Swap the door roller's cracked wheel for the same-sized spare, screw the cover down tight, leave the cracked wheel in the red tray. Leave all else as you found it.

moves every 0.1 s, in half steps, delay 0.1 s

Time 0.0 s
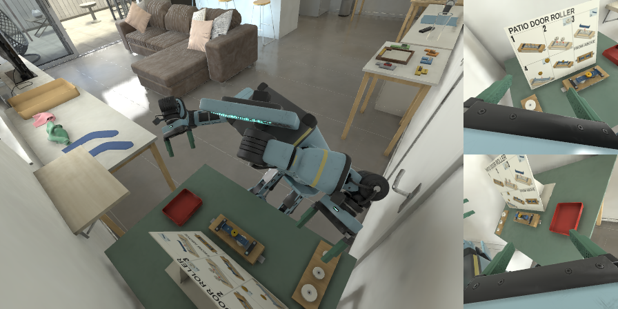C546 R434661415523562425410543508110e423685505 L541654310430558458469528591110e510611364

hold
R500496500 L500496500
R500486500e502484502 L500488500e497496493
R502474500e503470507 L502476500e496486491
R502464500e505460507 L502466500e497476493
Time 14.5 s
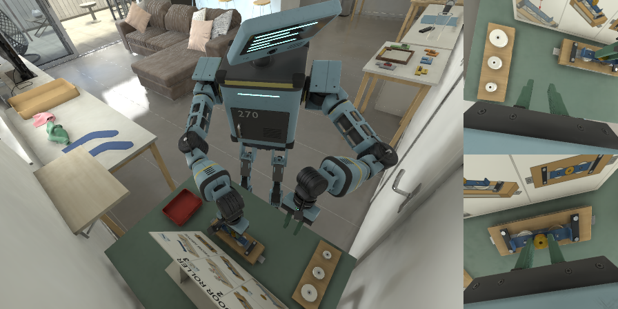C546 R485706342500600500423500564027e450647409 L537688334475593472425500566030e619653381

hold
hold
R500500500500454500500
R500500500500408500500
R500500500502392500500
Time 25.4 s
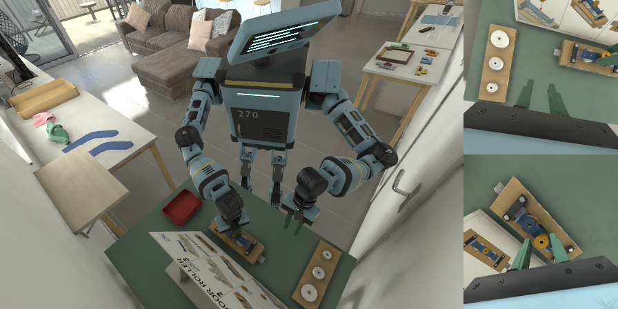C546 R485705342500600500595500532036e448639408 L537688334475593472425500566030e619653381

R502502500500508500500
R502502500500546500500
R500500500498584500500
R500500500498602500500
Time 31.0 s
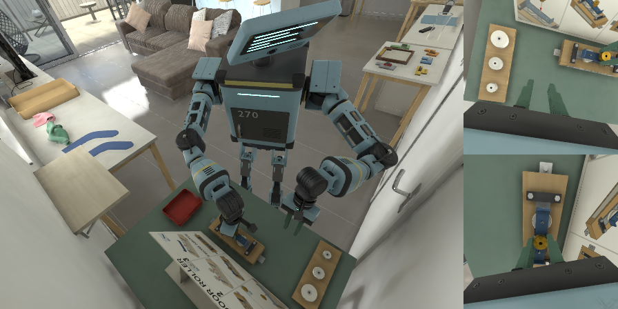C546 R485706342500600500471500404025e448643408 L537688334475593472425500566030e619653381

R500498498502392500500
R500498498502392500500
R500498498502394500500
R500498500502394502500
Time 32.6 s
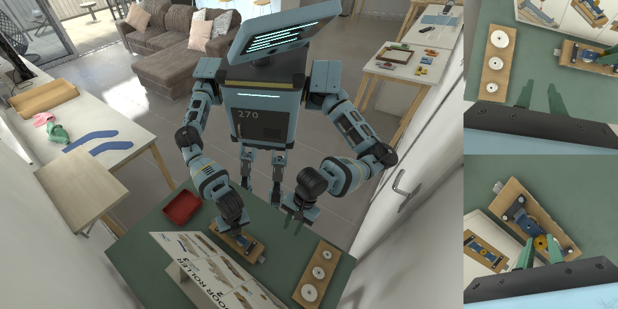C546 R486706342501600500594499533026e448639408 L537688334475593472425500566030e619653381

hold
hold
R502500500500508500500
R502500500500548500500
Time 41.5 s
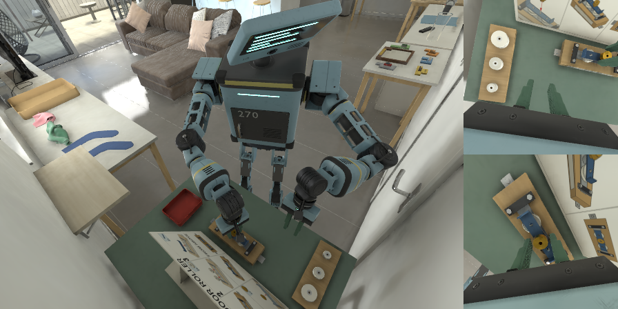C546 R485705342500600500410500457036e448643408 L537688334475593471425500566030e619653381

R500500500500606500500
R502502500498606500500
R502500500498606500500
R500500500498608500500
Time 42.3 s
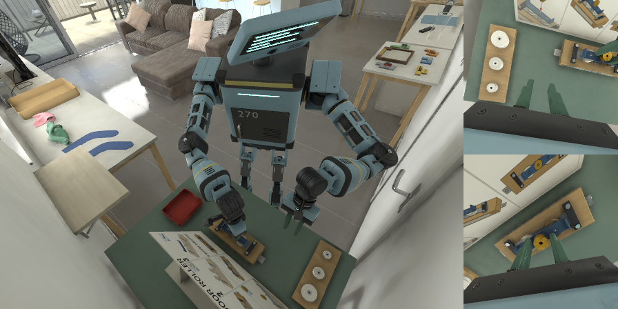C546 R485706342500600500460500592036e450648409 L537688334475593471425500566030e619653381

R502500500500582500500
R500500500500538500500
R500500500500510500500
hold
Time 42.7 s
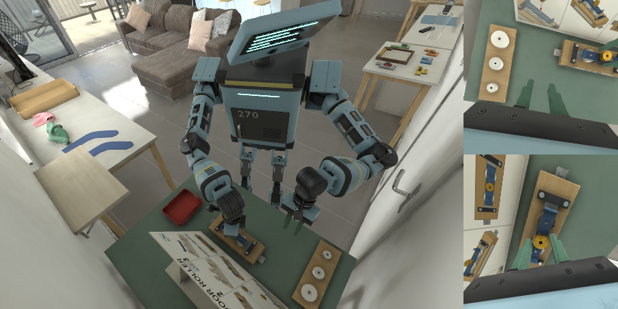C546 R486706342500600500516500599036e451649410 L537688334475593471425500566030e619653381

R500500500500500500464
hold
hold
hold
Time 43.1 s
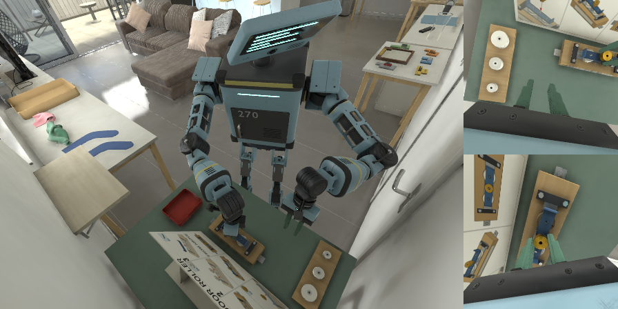C546 R485706342500600500517500599027e451649410 L537688334475593471425500566030e619653381

R500498500500476500500
R500498500500434500500
R500498500502404500500
R498498500502396500500
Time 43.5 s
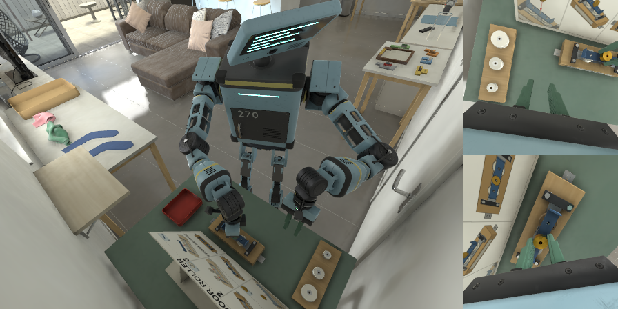C546 R485706342500600500494500600026e450649410 L537688334475593471425500566030e619653381

R498498498502394500500
R498498498502396502500
R498498498502396502500
R498498498502396502500
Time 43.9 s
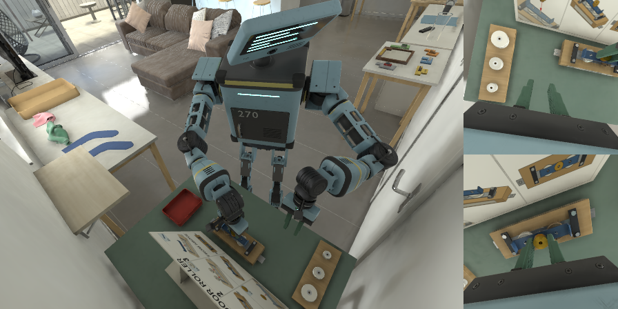C546 R485705342500600500425500566026e449646409 L537688334475593471425500566030e619653381

R498498498502396502500
R498498498502394502500
R498496498500394502500
R500496498500396502500
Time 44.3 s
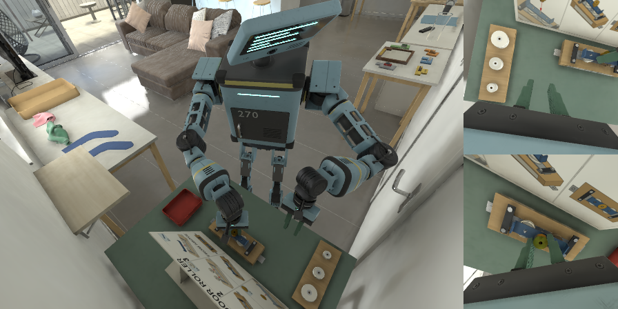C546 R485705342501600501400501492026e449644409 L537688334475593471425500566030e619653381

R500496498500396502500
R500496498500394502500
R500496498502394502500
R500496498502396502500e502498500
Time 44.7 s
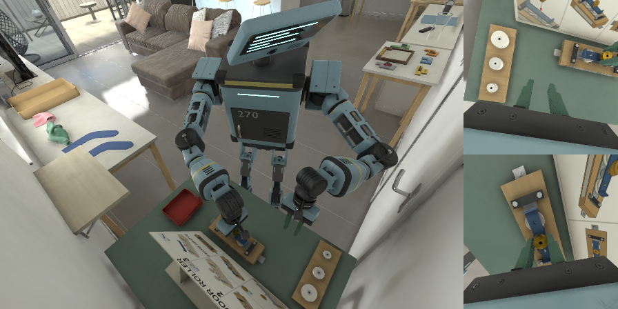C546 R485705342500600500435500424026e448643408 L537688334475593471425500566030e619653381

R500496498500396500500
R500496498502394500500
R500496500502396500500
R500496500502396500500
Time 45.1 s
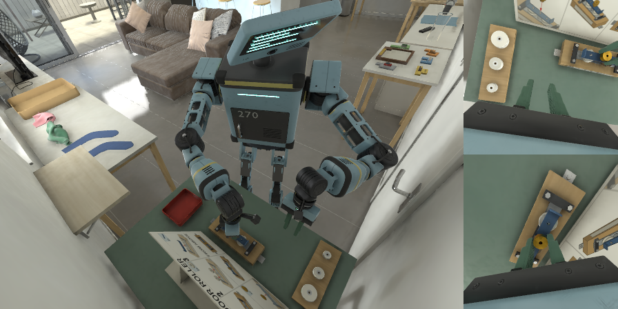C546 R485705342500600500509500400026e448642408 L537688334475593471425500566030e619653381

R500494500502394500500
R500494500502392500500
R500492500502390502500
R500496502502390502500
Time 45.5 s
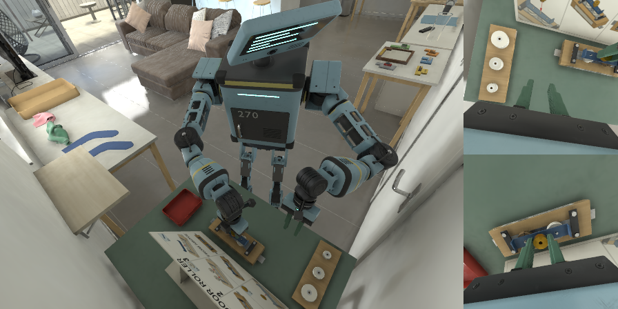C546 R485705342500600500578499437026e447640408 L537688334475593471425500566030e619653381

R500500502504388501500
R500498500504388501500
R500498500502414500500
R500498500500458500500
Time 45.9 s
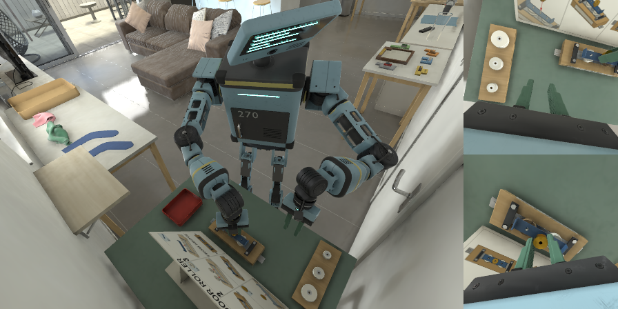C546 R486704342500600500599500515026e448638407 L537688334475593471425500566030e619653381

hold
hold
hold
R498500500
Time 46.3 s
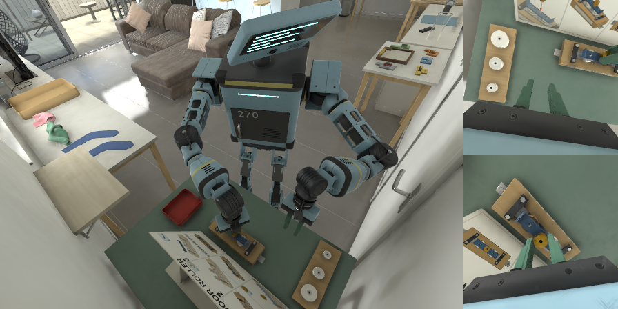C546 R486704342500600500594500534027e447638407 L537688334475593471425500566030e619653381

R498492500
R498478500
R496468511500504502500
R494458531498510502500
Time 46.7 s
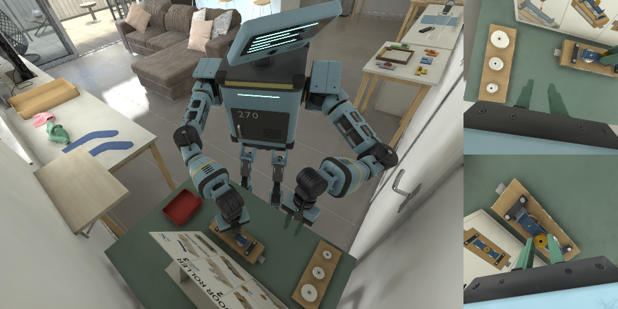C546 R486704342500600501595499532026e447638407 L537689334475593472425500566030e619654381

R490464561500516500500 L493498505
R484498589502526500500 L477506503
R482512598502532500500 L454506497
R483512603500534498500e422522541 L428504492
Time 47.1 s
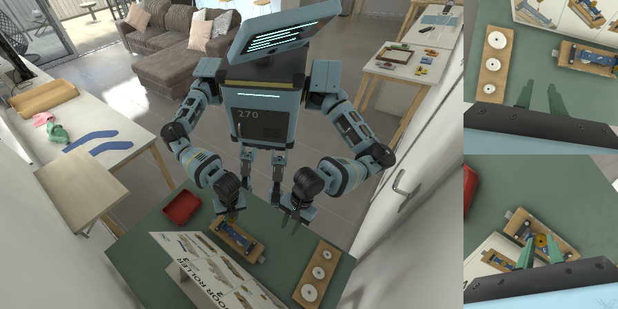C546 R483698356499600500599501517025e434636411 L534689334475593472425500566030e617654381

R483512603500534498500 L407506494
R484514599500536500500 L397506496500498500500
R485526585502532500500 L397506496
R489550563502520498500 L400506492
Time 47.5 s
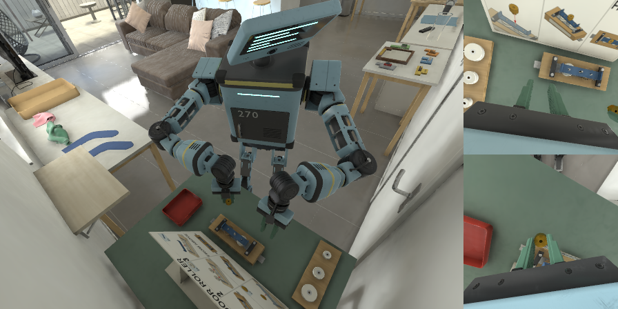C546 R480701378500600499600500491025e419640420 L514690333476593472425500566030e600655376

R494564540 L414506493
R499560516500502500500 L440504496
R502546502 L466500497
R502532500 L488500500
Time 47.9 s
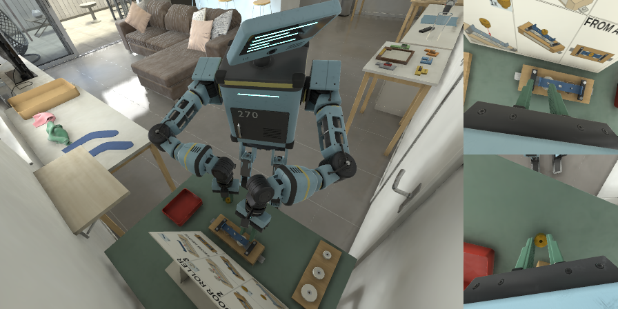C546 R479713385500600500599500485025e415647425 L497691332476593472424500565030e582654375

R500520500500500500519
R500520502
hold
hold
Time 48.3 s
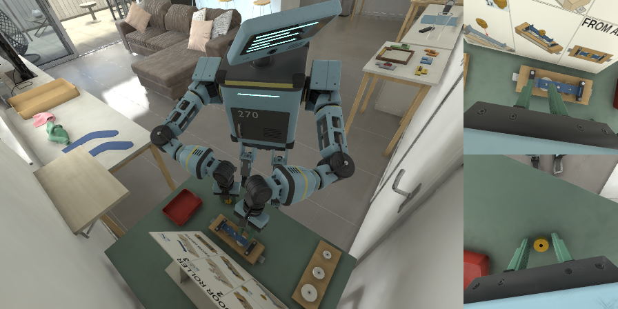C546 R479718385500600501599500485044e416650426 L496692332475593472424500565030e580654375

hold
hold
hold
R500490500 L502518498500500500486
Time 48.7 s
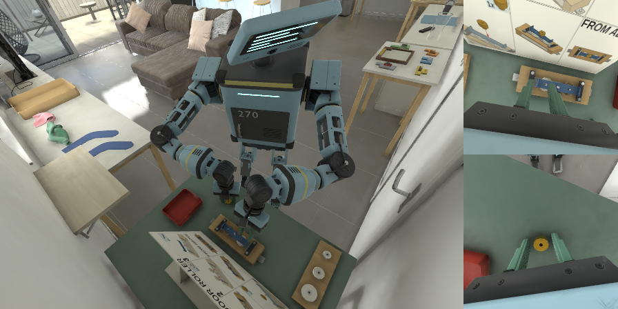C546 R479717385500600500599500485044e416649426 L496691332475593472424500565030e581654375

R500476500 L503534496
R500462500 L503546496
R500454500 L502548498
R500460500 L502544500
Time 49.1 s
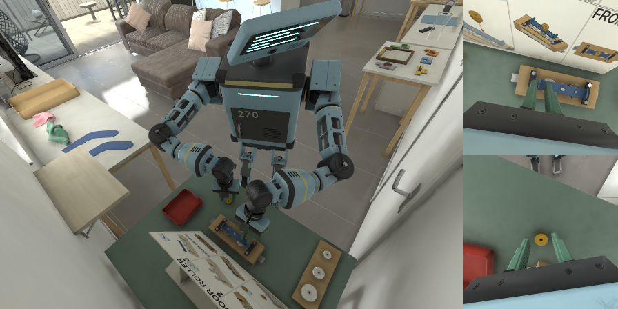C546 R479711385500600500599500485044e415647426 L497699331475593472424500565016e581656376

R500472500500506500500 L500532500500500500484
R500484500500542500500 L500518500
R502494500500580500500
R502502500500598500500
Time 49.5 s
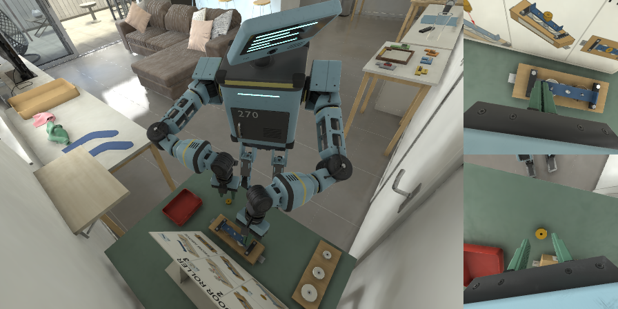C546 R479706385500600500593500464044e414645425 L497704331475593471424500565002e581659377

R500502498498600500500
R500500500498602500500
R500498500498600500500
R500500500498600500500
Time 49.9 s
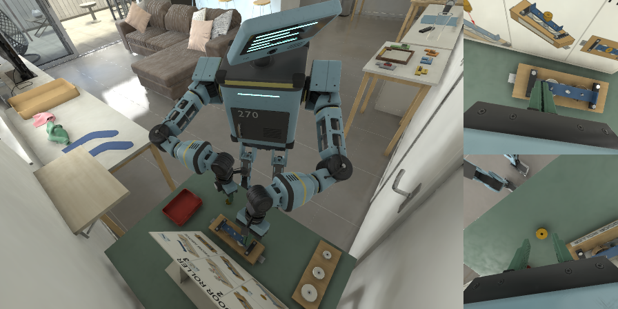C546 R479706385500600500542500409044e415649426 L497704331475593471424500565002e581659377

R500500498498600500500
R502500500498600500500
R500500500498594500500
R500500500500558500500
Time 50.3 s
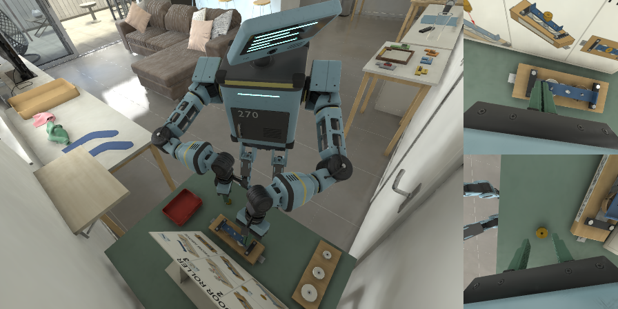C546 R479706385500600500469500405044e416653427 L497704331475593471424500565002e581659377

R498500498500522500500
hold
R500500500
L500502500
L500494500
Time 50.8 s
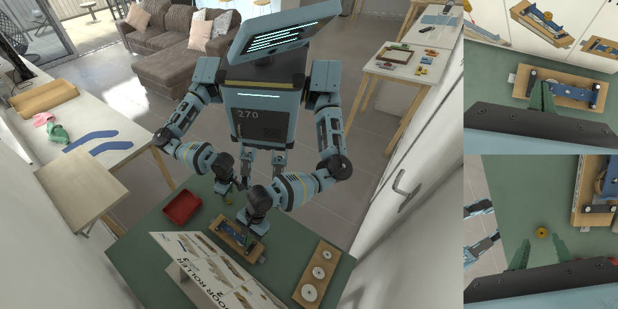C546 R479706385500600500453500412044e416654428 L497704331475593471424500565002e581659377

R500498498500500500509 L500484500
R500494492498504498500 L500470500
R502486482495510495500 L506464501
R502476468489518492500 L525466509
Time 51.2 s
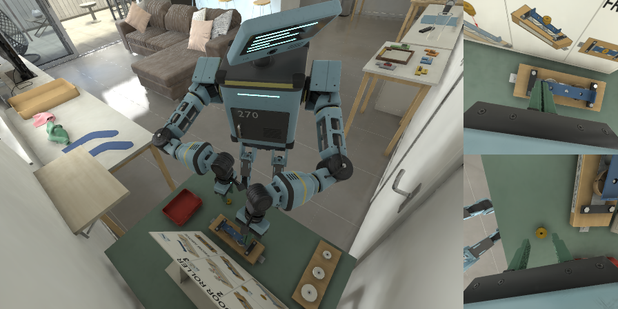C546 R479705384501600500452500412044e416654428 L497701331476593472424500565002e581658376

R503466454486526487500 L548472516
R503466444487530485500 L571490524
R504472438484532487500 L586508530
R504482438484532487500 L588522530
